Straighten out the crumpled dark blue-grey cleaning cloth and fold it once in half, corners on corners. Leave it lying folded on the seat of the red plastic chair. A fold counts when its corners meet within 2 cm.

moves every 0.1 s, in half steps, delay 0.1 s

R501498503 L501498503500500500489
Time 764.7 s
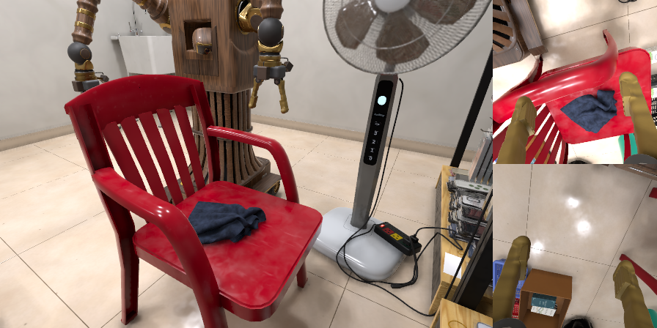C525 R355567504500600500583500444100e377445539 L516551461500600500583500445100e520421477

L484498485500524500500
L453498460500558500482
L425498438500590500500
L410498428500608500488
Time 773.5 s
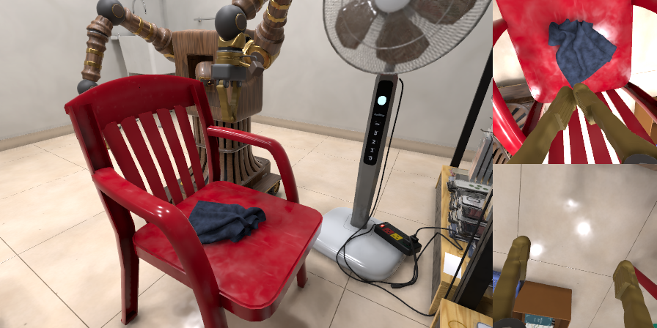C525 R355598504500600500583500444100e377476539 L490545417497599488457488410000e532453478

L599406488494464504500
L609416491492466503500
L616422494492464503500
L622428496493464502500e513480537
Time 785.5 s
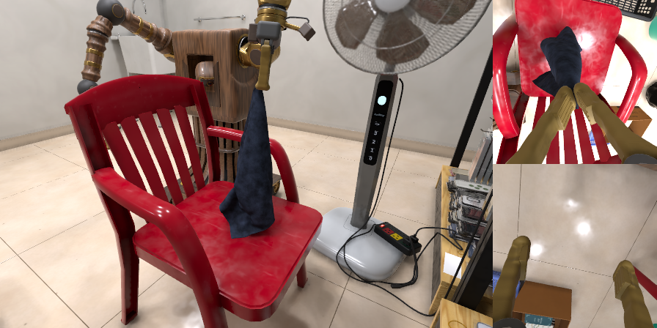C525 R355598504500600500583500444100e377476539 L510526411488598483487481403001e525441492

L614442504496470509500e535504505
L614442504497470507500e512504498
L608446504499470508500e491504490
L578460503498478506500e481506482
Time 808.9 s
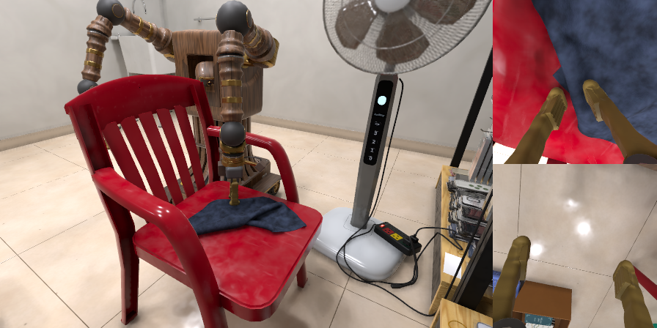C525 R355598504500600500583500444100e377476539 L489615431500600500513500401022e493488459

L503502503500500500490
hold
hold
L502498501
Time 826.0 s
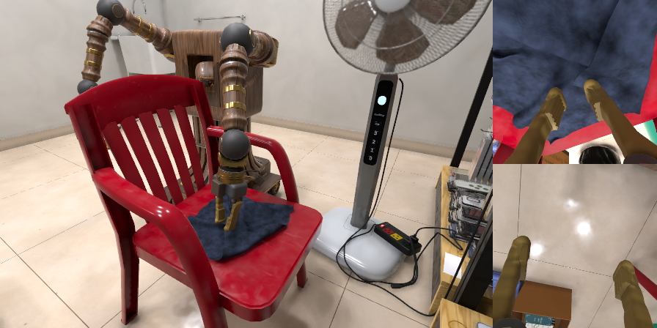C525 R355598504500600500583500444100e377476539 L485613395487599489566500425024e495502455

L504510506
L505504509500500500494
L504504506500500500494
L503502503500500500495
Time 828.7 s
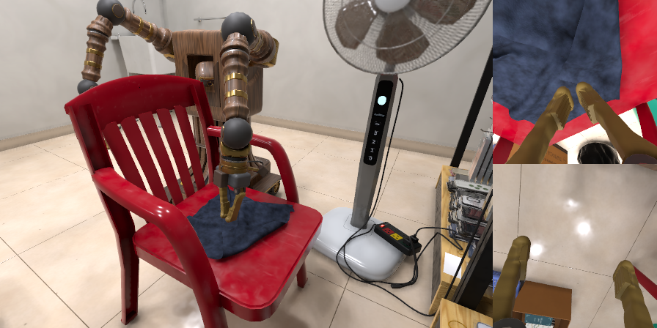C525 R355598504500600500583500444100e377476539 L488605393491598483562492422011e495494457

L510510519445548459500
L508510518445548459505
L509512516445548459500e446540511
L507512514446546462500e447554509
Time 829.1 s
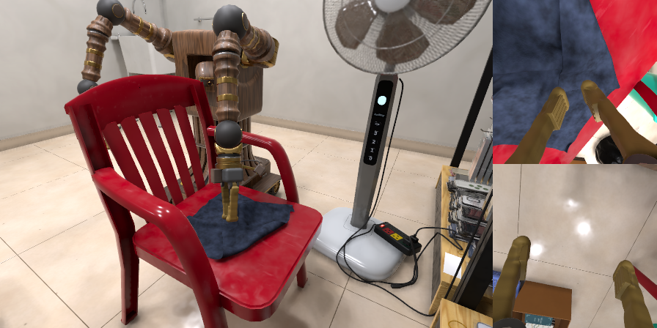C525 R355598504500600500583500444100e377476539 L489607396503590456535458416020e490490459

L505516509460534471500
L506520502475522482500
L504526495487510490500
L504528491
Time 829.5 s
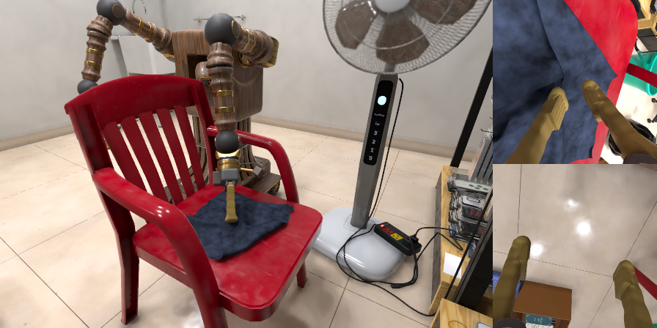C525 R355598504500600500583500444100e377476539 L489610397506576435509435424020e484496460

L504520484
L505510481
L507502477
L505500476500500500493
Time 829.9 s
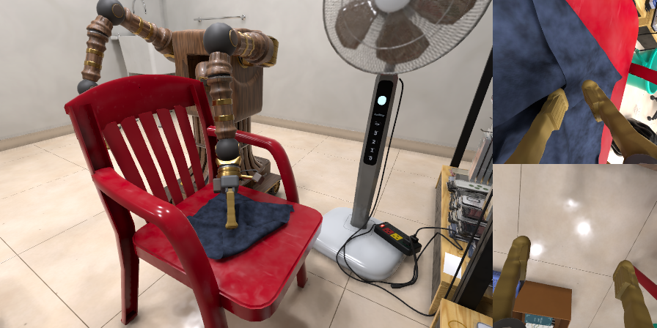C525 R355598504500600500583500444100e377476539 L489613395506574433507433426020e483501460

hold
hold
hold
L504496500500500500487
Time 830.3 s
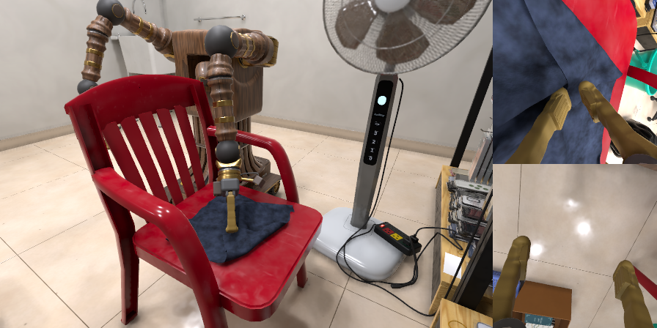C525 R355598504500600500583500444100e377476539 L490614392506574433507433426013e484502459

hold
hold
L502498501
hold
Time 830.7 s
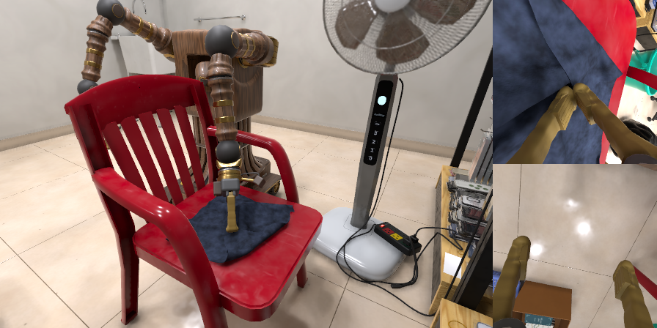C525 R355598504500600500583500444100e377476539 L490614392506574434507433426000e484502459

hold
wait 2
L504484500
L506470496
L510458491
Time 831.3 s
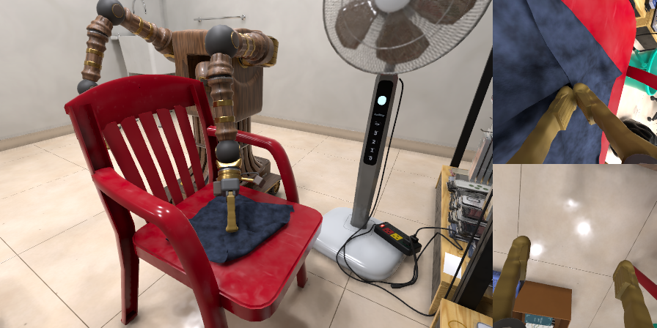C525 R355598504500600500583500444100e377476539 L490613391506574434507433426000e484502459

L513452488
L515446484
L516442481
L512456485
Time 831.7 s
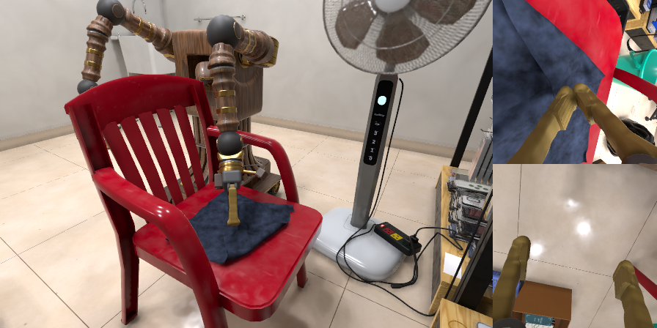C525 R355598504500600500583500444100e377476539 L491606389506574433507433426000e486496460

L509474493
hold
hold
hold
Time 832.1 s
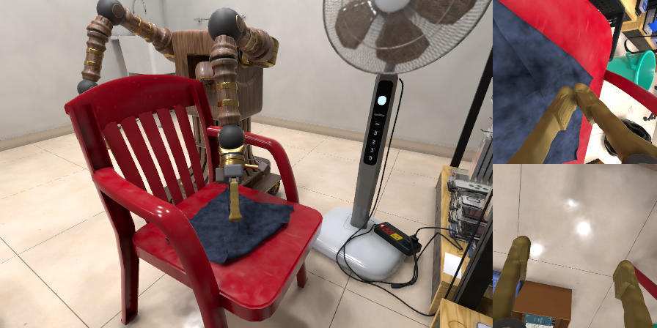C525 R355598504500600500583500444100e377476539 L492602388506575434507433426000e487492460

hold
L497508501520518487510
L492518499541538473513
L490526498557552460500
L491530501564560457507
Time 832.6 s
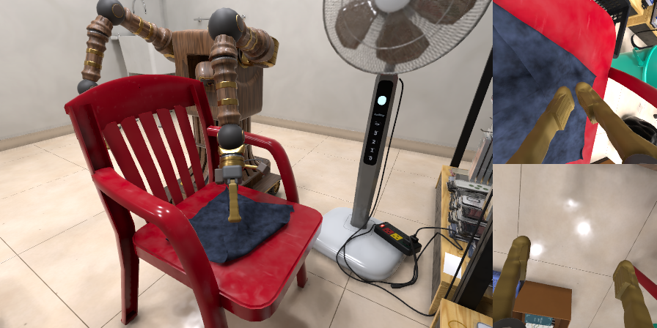C525 R355598504500600500583500444100e377476539 L492603387505579439497439420012e487492460

L492530503568562454500
L495528502565562455503e502610484
Re494522493 L498528506557552460500e505624487
L499530508547542469500
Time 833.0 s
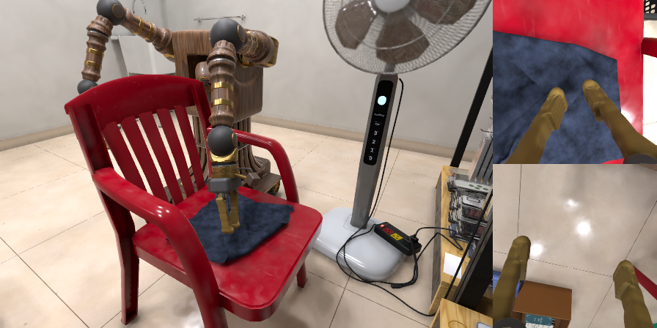C525 R355598504500600500583500444100e377476539 L490608387511594468459475413022e488500458

L501532509530526479500
L503534510515514489493
L503526508
hold
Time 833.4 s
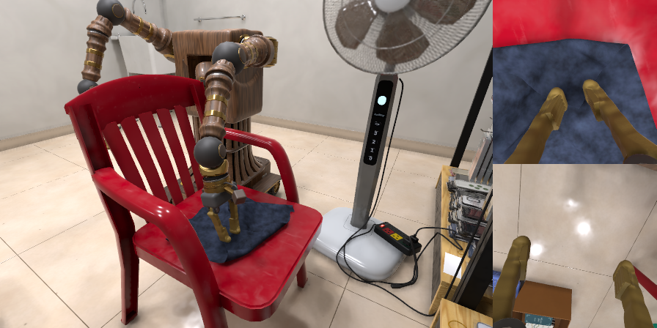C525 R355598504500600500583500444100e377476539 L489614387521597484441500419019e489513457

hold
L502498507500500500496
hold
hold
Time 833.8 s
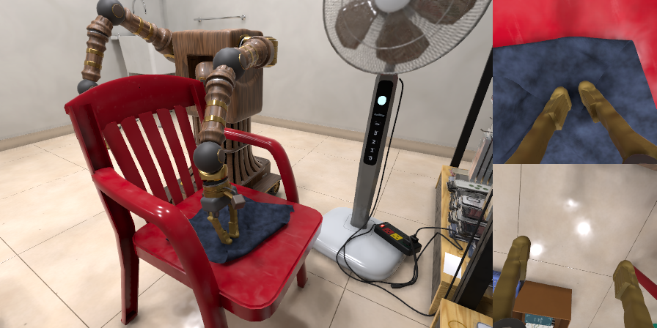C525 R355598504500600500583500444100e377476539 L489616387521597485440501420011e489516457

hold
hold
hold
hold
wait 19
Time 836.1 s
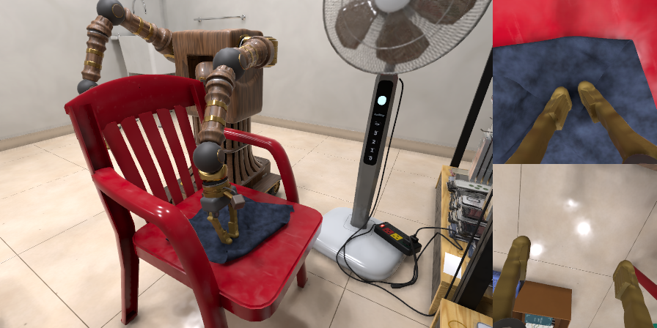C525 R355598504500600500583500444100e377476539 L489616387521597485440501420011e489516457

hold
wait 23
L504496506499500502494
L504496506499500502494
L504496506500500500495
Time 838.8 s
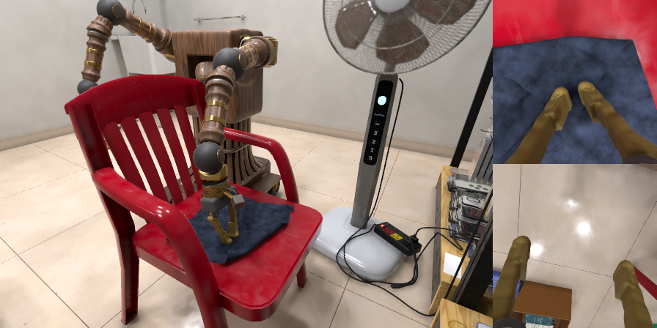C525 R355598504500600500583500444100e377476539 L489616387521597485440501420010e489516457

hold
L502498505500500500495
hold
L502496507
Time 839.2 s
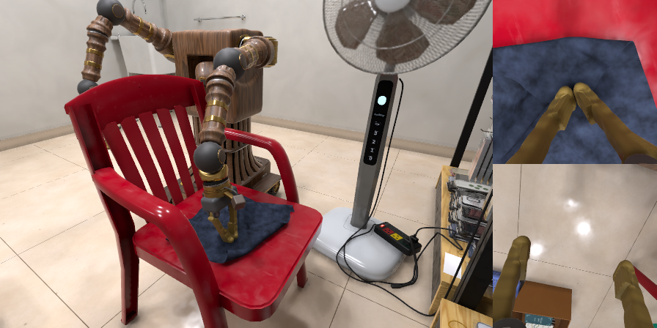C525 R355598504500600500583500444100e377476539 L489616387521597485440501420000e489516457

hold
hold
hold
hold
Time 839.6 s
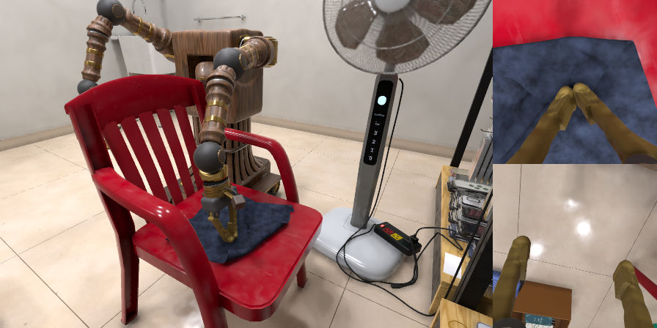C525 R355598504500600500583500444100e377476539 L489616387521597485440501420000e489516457

L502490505500500500512
L502484505500500500526
L505484504
L506488502
L506496502
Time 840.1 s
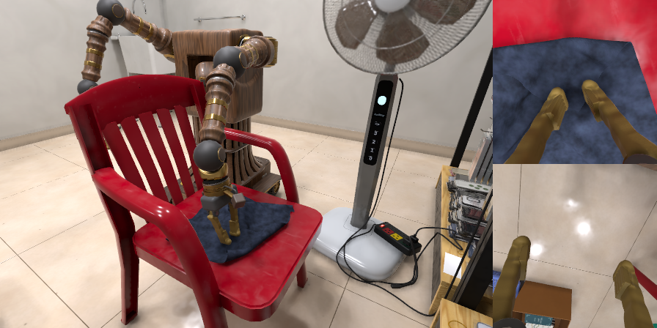C525 R355598504500600500583500444100e377476539 L489615387521597485440501420026e489515457

L505504504
L504510506
L504512506
L502508507
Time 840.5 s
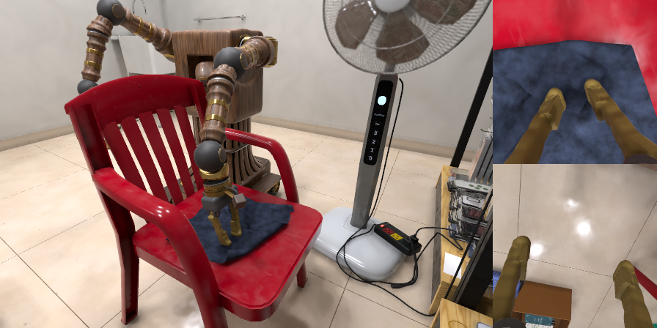C525 R355598504500600500583500444100e377476539 L490615386521597485440501420026e490516456

L502504507
hold
L502504507500500500493
hold
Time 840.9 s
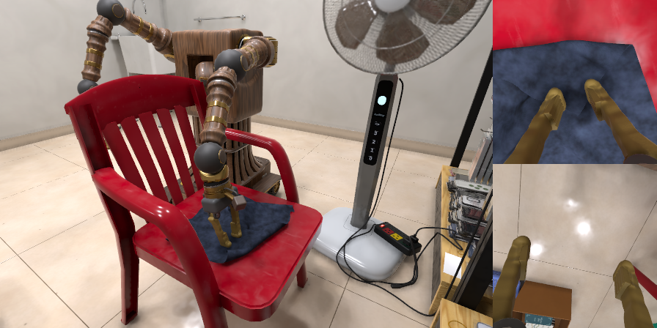C525 R355597505500600500583500444100e377476539 L490616386521597485440501420026e490517456

hold
hold
hold
hold
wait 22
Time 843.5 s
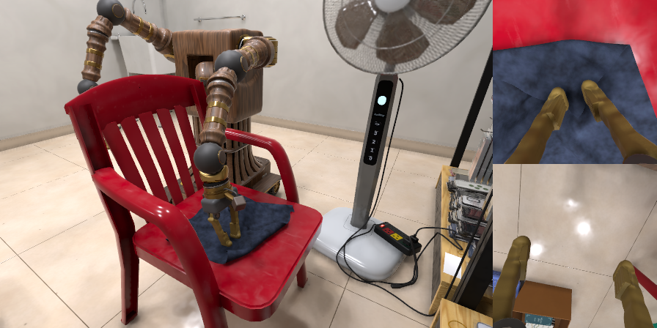C525 R355597505500600500583500444100e377476539 L490616386521597486440501420019e490517456

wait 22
L503502508497500501493
hold
hold
L502502507500500500500
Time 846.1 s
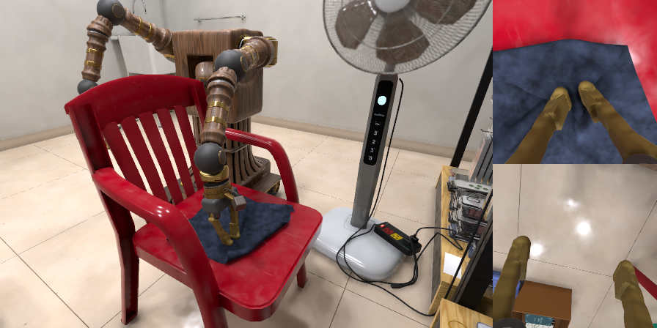C525 R355597505500600500583500444100e377476539 L490616386521597485440501420012e490517456

hold
hold
hold
hold
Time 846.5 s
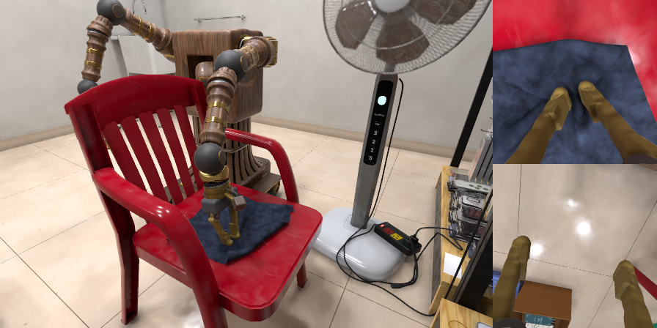C525 R355597505500600500583500444100e377476539 L490616386521597485440501420012e490517456

hold
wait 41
L503502508499500502494
L503502508499500502494
hold
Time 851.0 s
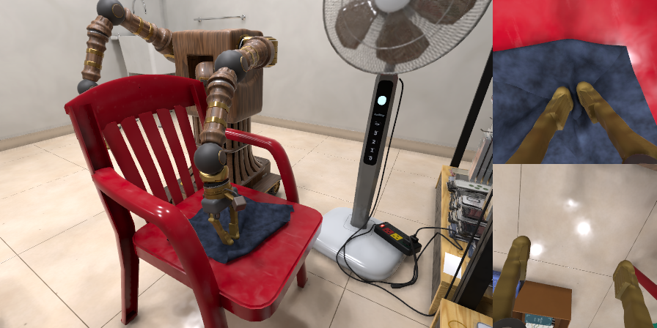C525 R355598504500600500583500444100e377476539 L490616386521597486441501420003e490517456

hold
hold
hold
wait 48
L502500507498500499512
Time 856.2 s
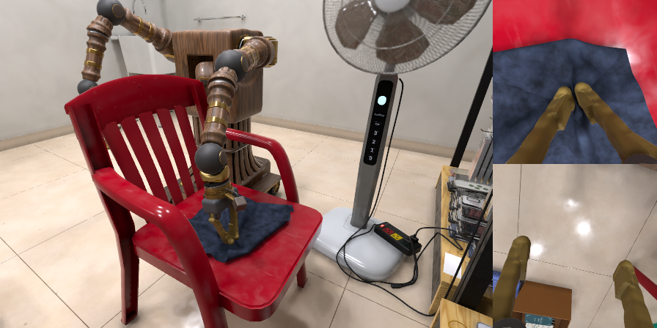C525 R355597505500600500583500444100e377476539 L490616386520597485441500420004e490517456

hold
L503500510
hold
L505502510500500500517
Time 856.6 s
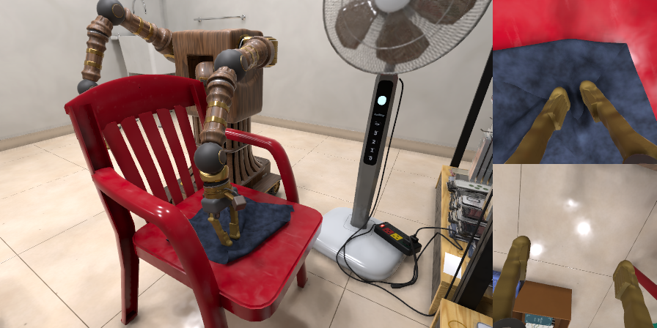C525 R355597505500600500583500444100e377476539 L490616386521597485441500420015e490517456

hold
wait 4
L503500508
L503490508
L509478504
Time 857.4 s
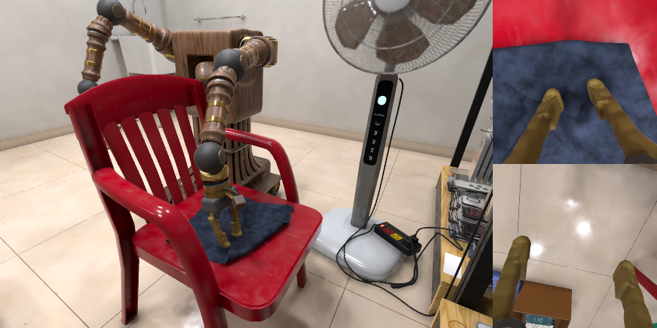C525 R355598505500600500583500444100e377476539 L490616386521597485441500420032e490517456

L519466495500500500500
L529464486
L535476482
L532494485
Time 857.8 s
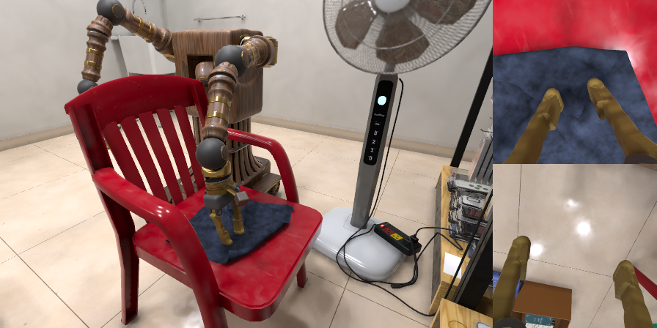C525 R355598504500600500583500444100e377476539 L492612385521597485441500420032e491514456

L523512492
L513520501
L508520507
L505514510500500500500
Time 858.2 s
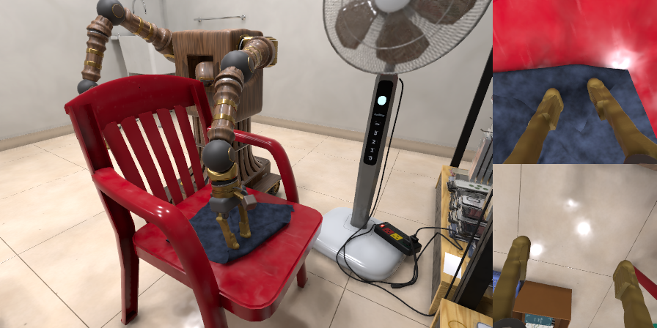C525 R355598504500600500583500444100e377476539 L495613382521597485441501420032e495518455

L503506510
hold
hold
L503496510500500500490
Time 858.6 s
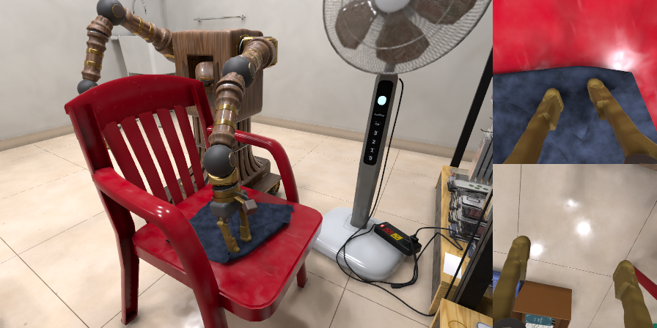C525 R355597504500600500583500444100e377476539 L495616382521597486441501420032e495521455

hold
hold
hold
hold
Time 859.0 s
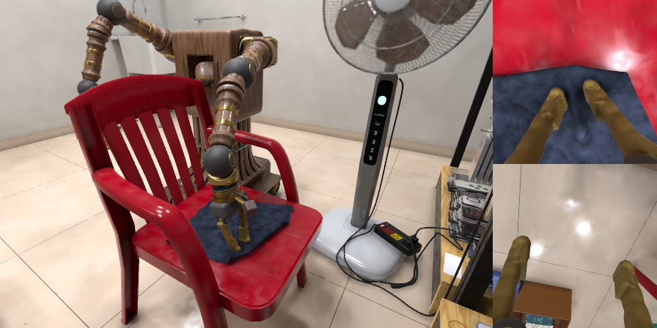C525 R355598504500600500583500444100e377476539 L495616381521597486441501420022e495522455

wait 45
L504496512500500500490
hold
hold
hold
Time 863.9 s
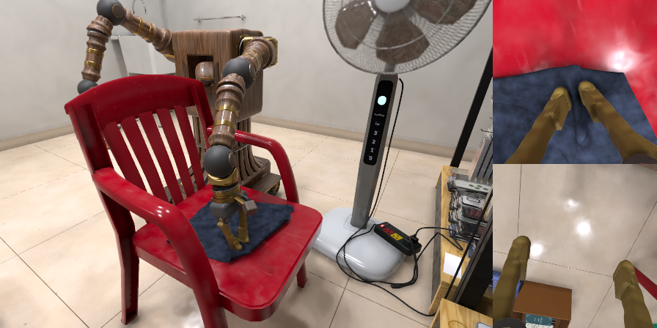C525 R355598504500600500583500444100e377476539 L495616382521597486441501420012e495522455

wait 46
L503494510498500499494
L503494510498500499494
L502494512500500500494
L504494512
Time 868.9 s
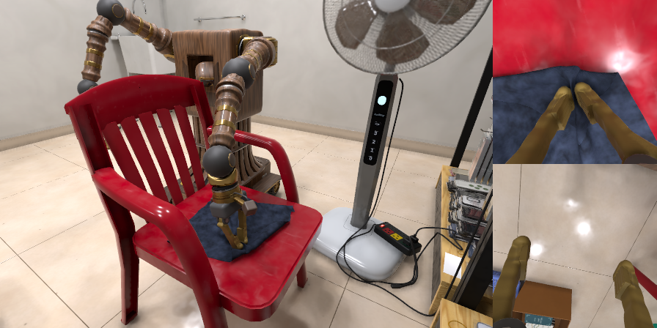C525 R355598504500600500583500444100e377476539 L495616381521597485441501419003e495522455

hold
hold
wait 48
L503484510497500501509
L503470510497500501510
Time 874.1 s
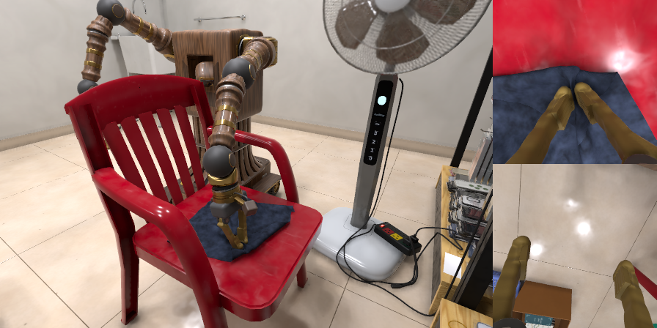C525 R355598504500600500583500444100e377476539 L495616382521597486441501419003e495522455

L500452511
L497440512497500501503
L486438520491500505500
L474442533482498512500
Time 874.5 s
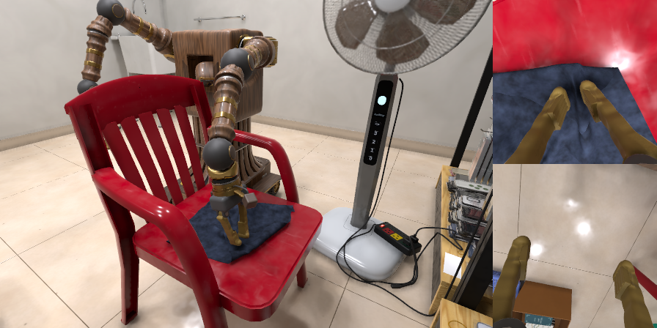C525 R355598504500600500583500444100e377476539 L495611382521597485441500419016e494515455

L459448548475498520500
L450450562469498524504
L444452570466498525500
L446454571468496526500
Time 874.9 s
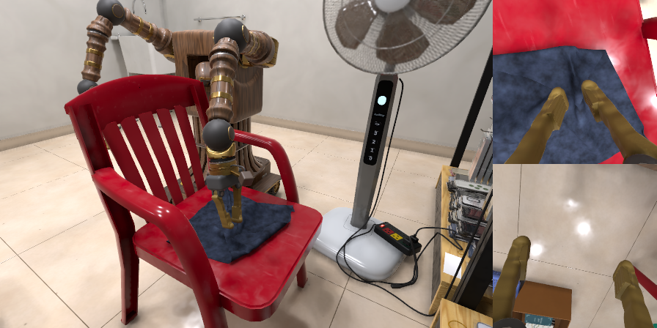C525 R355598504500600500583500444100e377476539 L490602388512596474442486420020e490495458

L462466554477498519500
L479480532487498512500
hold
hold
